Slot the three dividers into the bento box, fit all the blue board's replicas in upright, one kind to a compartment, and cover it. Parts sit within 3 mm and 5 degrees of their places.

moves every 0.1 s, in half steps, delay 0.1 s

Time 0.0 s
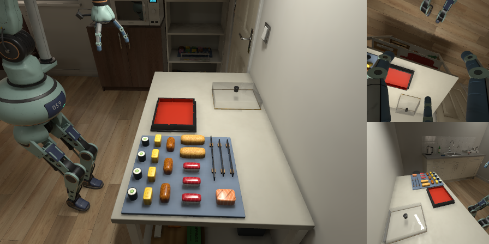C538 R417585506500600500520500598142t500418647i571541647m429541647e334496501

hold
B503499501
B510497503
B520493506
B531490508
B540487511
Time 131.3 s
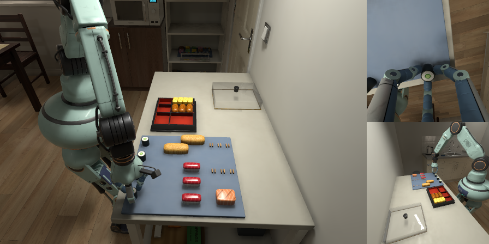C538 R460650355500600500427500431028t500478646i519511647m480511647e436523409

Rt500509496i487493494m512493494
Rt500509496
hold
hold
R502488501
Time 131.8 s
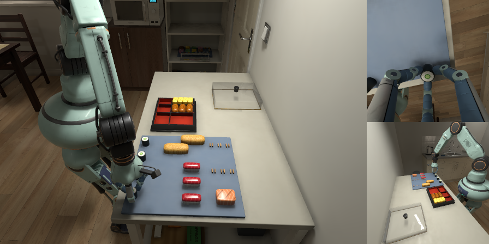C538 R460650355500600500427500431024t500480646i517510646m482510646e436523409

R507476504
R518480512
R531492523
R547500535
R555500543
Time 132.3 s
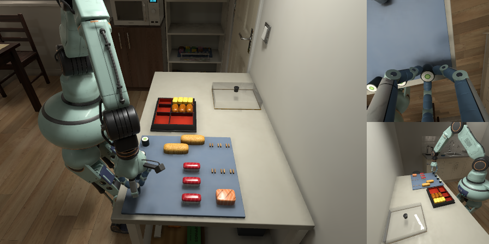C538 R464647358500600500427500431024t500480646i517510646m482510646e437521412

R551500559
R538498572
R522490581
R510482591
R504474592
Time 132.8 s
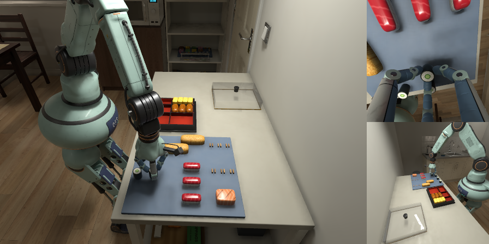C538 R476646375500600499427500431024t500480646i517510646m482510646e441518421

R504468592
R505472594
R505482594
R506492598
R506498598
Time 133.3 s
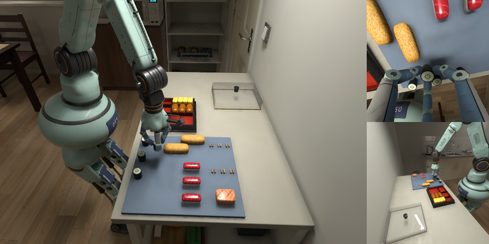C538 R477640401500600499427500431024t500480646i517510646m482510646e438508438

R506500600
R506500598
R506500598
R506500598i489493495
R506500600
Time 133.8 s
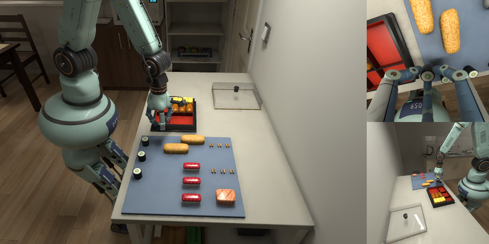C538 R479639428500600499427500432024t500480646i517510646m482510646e436504450

R506500600
R505500596
R505498596
R506500590
R505500579
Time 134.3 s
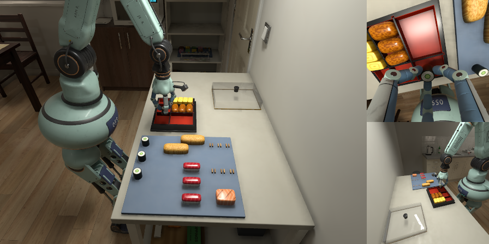C538 R481639455500600499427500431024t500479646i517510646m482510646e434503460

R504500569
R503502557
R502506539
R502508524
R503506512
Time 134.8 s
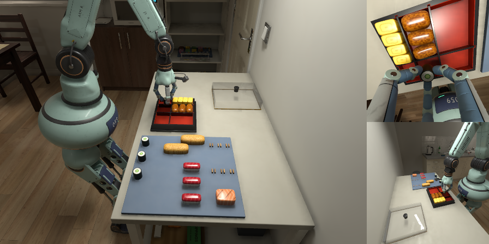C538 R481640472500600500427500431024t500479646i517510646m482510646e436503466

R501502504
hold
hold
hold
R499500502
R497500505
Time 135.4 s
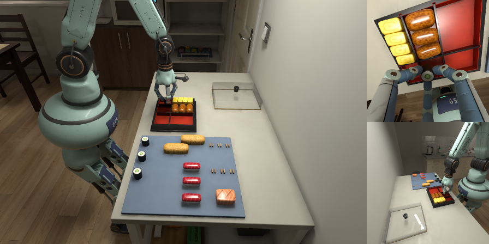C538 R482640474500600500427500432024t500479646i517510646m482510646e436504467

R499502504
R500508500
R500514500i489493494m510494496
R500516500
R500514500
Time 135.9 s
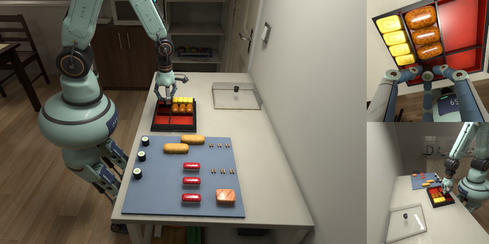C538 R481643474500600500427500431024t500479646i517510646m482510646e438505467

R500514500
R500514500
R502512501
R503510503
R503510503
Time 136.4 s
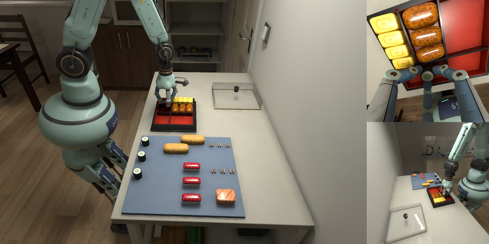C538 R482646475500600500427500432024t500479646i517510646m482509646e441506467

R502508501
R500504500
R500502500
hold
hold
Rt500507497i492495496m508495496
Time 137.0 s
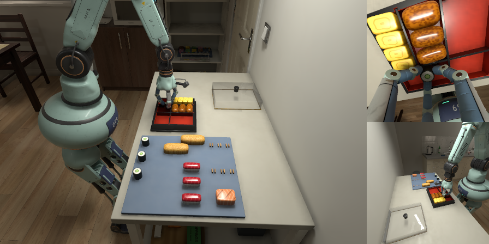C538 R482648475500600500427500432024t500479646i517510646m482509646e443508468

Rt500502499i497498499m503498499
Rt500499500i501501500m499501500
Rt500497500i503502500m497502500
Rt500497500
hold
hold
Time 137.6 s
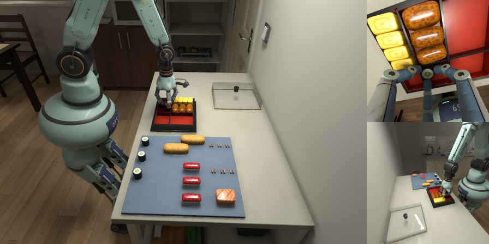C538 R482648475500600500427500432031t500476646i520511646m479511646e443508468

hold
R500484500
R499470498
R496472485i502501500m499501500
R494480469500498500500
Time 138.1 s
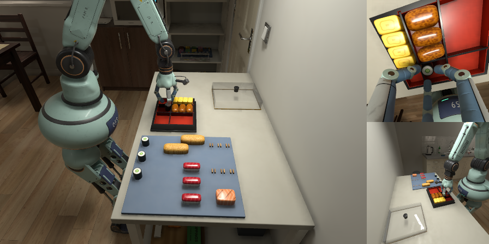C538 R482644474501600500427501431032t500475646i520512646m479511646e440506467

R489488451t500499501
R487496435500496500500
R484500417500494500500
R480500402500494500500
R478500396498492501500
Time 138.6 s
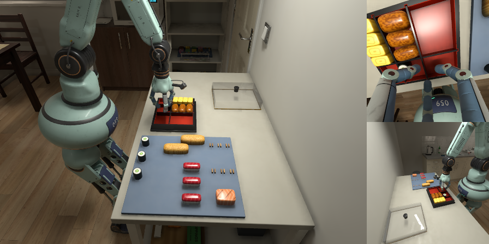C538 R478642457501600501430501429035t500474647i522513646m478512646e436503461

R476500390498490501500
R476500390498490501500
R478500390498490501500m500501501
R478500390498490501500
R476502388498490501500
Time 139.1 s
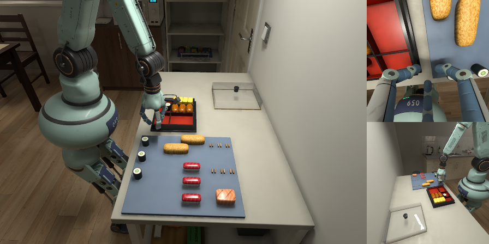C538 R472642428501600501436501423035t500474647i522513646m478513647e434504450

R478502390498490501500
R478500390499490502500
R478500390499492502500
R477502392498492501500
R480502404498492501500
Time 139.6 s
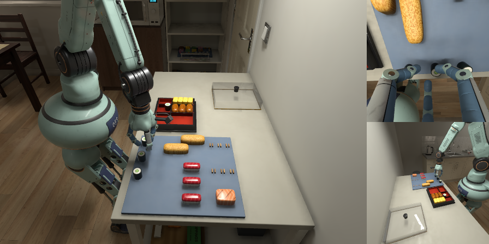C538 R466642397500600501443501418035t500474647i522513646m478513647e434507436

R483500415498494501500
R487500429498496501500
R489504443
R491508461498498501500
R496510476
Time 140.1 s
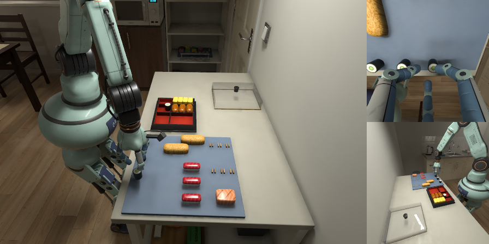C538 R461642378500600501447501416035t500474647i522513646m478513647e434511425

R499506488
R499504496
hold
hold
hold
R500508500
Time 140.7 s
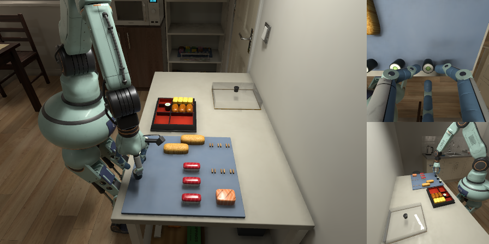C538 R461644375500600500447500415035t500474647i522513646m478513647e434513422

R500518500
R502522499
R502522499
R500522500
R500518500
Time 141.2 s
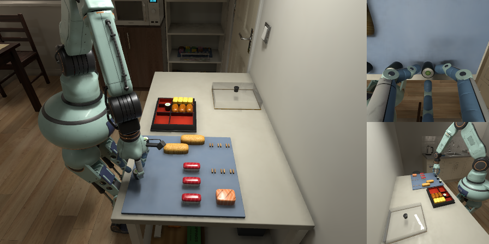C538 R461649375500600500447500415035t500474647i522513646m478513647e436515420

R500510500
hold
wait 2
Rt500505500i497498501m504497500
hold
Ri496498500
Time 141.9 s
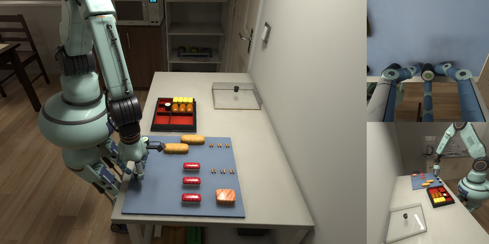C538 R461650375500600500447500415034t500475647i522513646m478513647e437516419

Rt500504499i495497498m506497498
Rt500507497i491495496m510495496
Rt500505498i495497497m506497497
Rt500503499i496498498m504498498
hold
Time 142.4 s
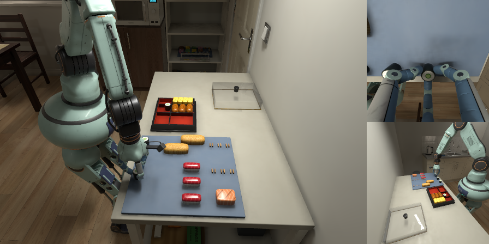C538 R461650375500600500447500415025t500480646i519511646m483510647e437516419

hold
R502488501
R505476503
R515478510
R528484519
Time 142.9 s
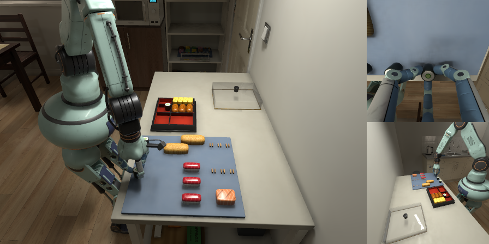C538 R462648376500600500447500415026t500480647i519511646m482510646e436515420

R541488528
R550488538
R549484549
R540478557
R523476570
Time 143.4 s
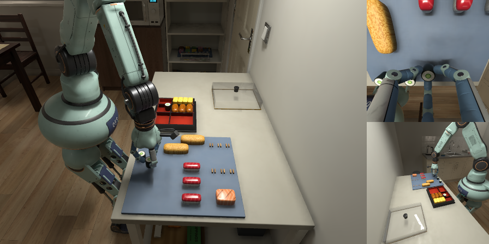C538 R472644384500600500447500415026t500480647i519511646m482510646e439513427

R509476580
R500484585
R497492590
R498496594
R498498594t500504498i496497498m504497498
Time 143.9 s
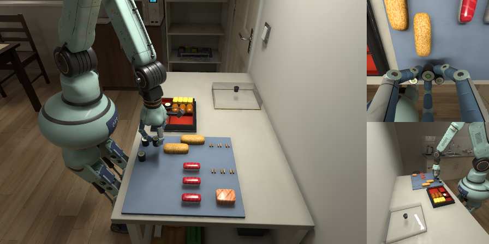C538 R476639406500600500447500415026t500480647i519511646m482510646e436507441

R498500594i495497498m505496498
R499500596t500505498i495496498
R498500592i494496498m506496497
R497500594t500507497i492495497m508495496
R498500592
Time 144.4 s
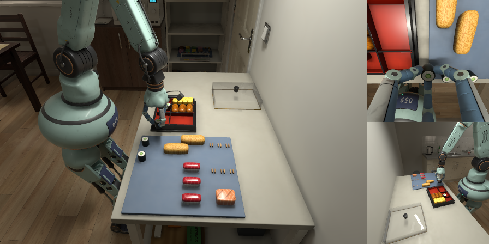C538 R475639432500600500447500415025t500480646i519511646m482510646e433503452

R500500593m507495497
R498500594
R498500592
R498500583
R500500575
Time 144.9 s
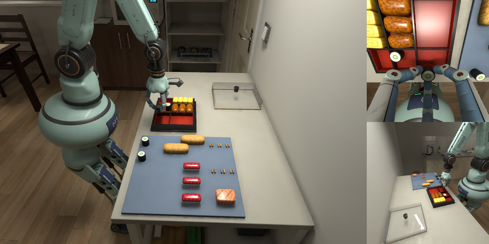C538 R475639457500600500447500415025t500480646i518511646m482510646e431501461

R502500562
R502502551
R499506535
R500508523
R499506513
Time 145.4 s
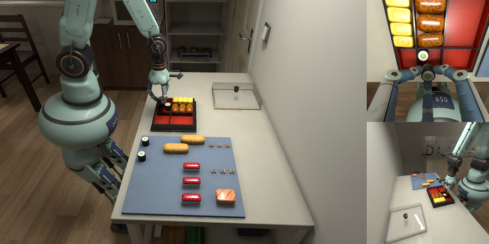C538 R475639473500600500447500415025t500480646i518511646m482510646e431502466

hold
hold
hold
hold
R500504500t500506498i494496497m507496497
R500510500
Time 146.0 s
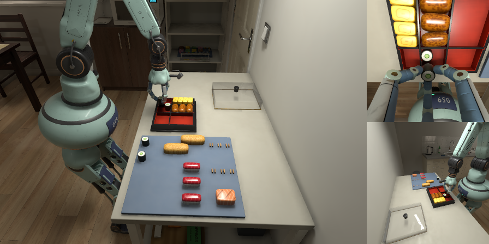C538 R475640475500600500447500415025t500480646i518511646m482510646e432502467

R500514500
R500514500t500505498i495496498m506496498
R500514500t500504498i496497498m504497498
R498514501i496497499
R498514501t500503499
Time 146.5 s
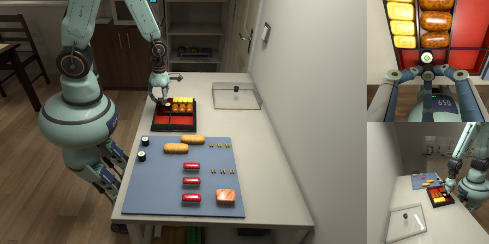C538 R475644475500600500447500415025t500480646i519511646m482510647e436503467

R501514502
R501512504t500504499i495497498m505497498
R501508504
R501506502m504498498
R500504500i496498499m503498499
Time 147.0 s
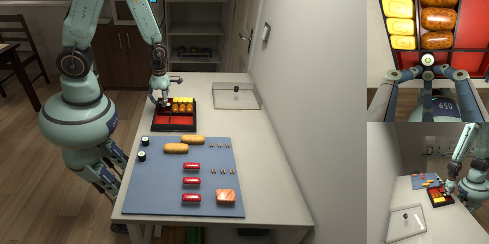C538 R475647475500600500447500415026t500479646i519510647m483510646e439505468

Rt500503499
hold
Ri497497498
Ri497498498m502498499
R500502500t500502499i498499499m502499499
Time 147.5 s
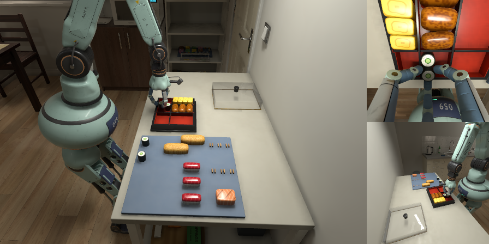C538 R475647475500600500447500415026t500480647i519511647m482510647e440505468

Rt500501500i499500500m501500500
R500500500t500499500i501500500m499501500
Rt500497500i503501500m497501500
Rt500495500i504502500m496502500
hold
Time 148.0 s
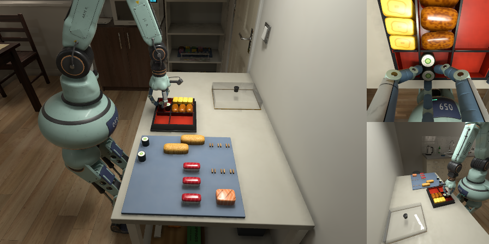C538 R475648475500600500447500415029t500478647i520512647m481511647e440506468

hold
hold
Ri500500499
hold
Ri499500500
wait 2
R500486500
R499472498
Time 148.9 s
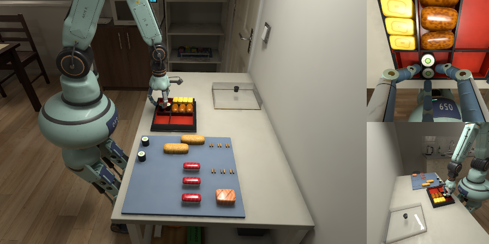C538 R475647475500600500447500415036t500474647i523513647m478513647e440506468

R497472488
R495480474500502500500
R495490458500504500500
R493496442500504500500
R488500426498506501500
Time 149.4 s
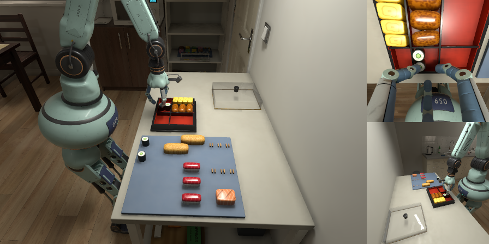C538 R474642468500600501445501416036t500474647i522513647m478513647e433502465

R485500413498508501500
R484500403500508500500
R485500398500510500500
R484500396498512501500
R484500396498512501500
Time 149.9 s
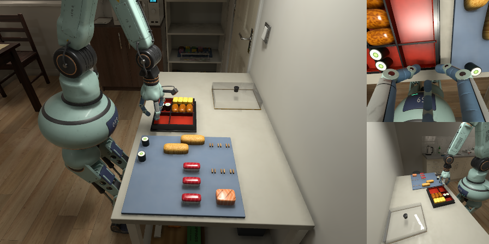C538 R469642443500600501439501421036t500474647i522513647m478513647e431502456

R484500395498512501500
R484500396496512501500
R484502396496510501500
R485502400498508501500
R487500412498508501500
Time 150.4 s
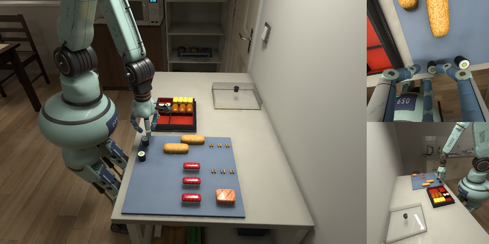C538 R465642415500600501431501428036t500474647i522513647m478513647e432504445

R490500424498508501500
R491502438
R492504448498502501500
R494506464498502501500
R498508478
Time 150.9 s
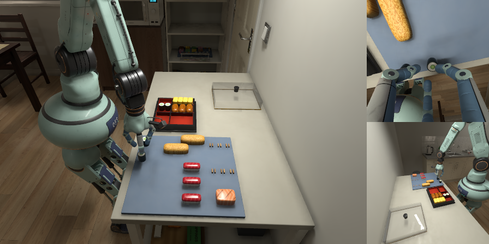C538 R462642397500600500427500431036t500474647i522513647m478513647e433507435

R499508490
hold
hold
hold
hold
R500508500
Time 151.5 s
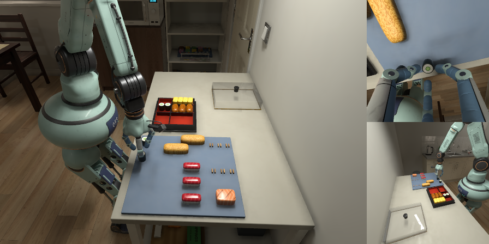C538 R462643395500600500427500431036t500474647i522513647m478513647e433508433

R500518500
R500524500
R500524500
R500522500
R500518500
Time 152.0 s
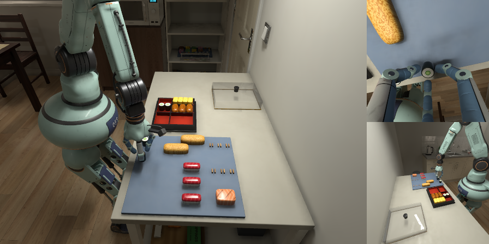C538 R462648395500600500427500431036t500474647i522513647m478513647e436510431

hold
R500502500
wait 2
Rt500502499i497498499m503499499
Rt500506498i493496497m507496497
Rt500502499i498499499m502499499
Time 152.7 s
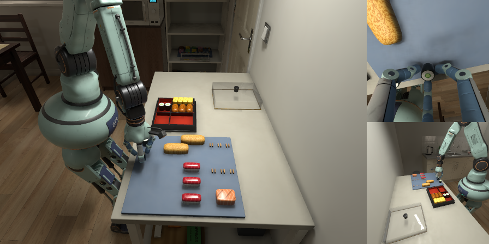C538 R462650395500600500427500431033t500475646i521512647m479512646e437511429

Rt500504499i495497498m505497498
Rt500506498i492495497m508495497
Rt500508497i490494495m510494495
Rt500508497i490494496m510494496
Ri491495496
Rm509495496
hold
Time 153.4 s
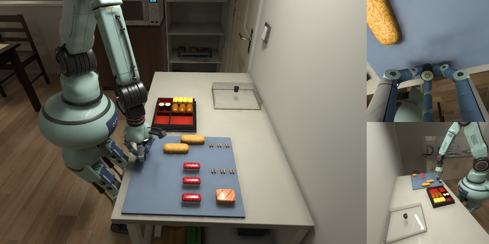C538 R462650395500600500427500431025t500479645i517510645m483510645e437511429

hold
R502488501
R505474505
R515470510
R526472518
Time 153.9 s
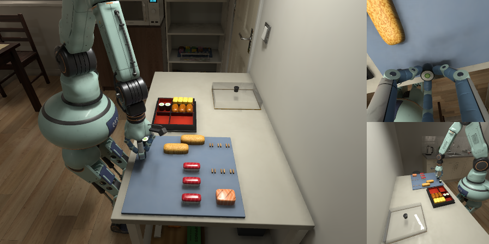C538 R463647396500600500427500431025t500479645i517510645m483510645e436510431

R541468528
R549466536
R550474547
R544486556
R530494566
